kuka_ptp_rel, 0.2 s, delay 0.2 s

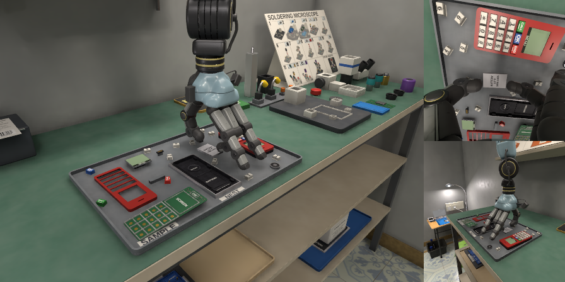R joints 45 77 -4 94 23 10 128, 467 -460 21, 0 0 -100, -96 29 0, 47, tips 0 -36 158, 30 122 159, 0 34 160, -30 124 157. Torso joints 851. Camera 170 102 345, 41 -80 -44, -89 -46 0

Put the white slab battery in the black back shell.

PTP_REL {A1 0.01, A2 0.25, A3 0.00, A4 -0.24, A5 0.04, A6 -0.01, A7 -0.04}
GRIP(47.2)
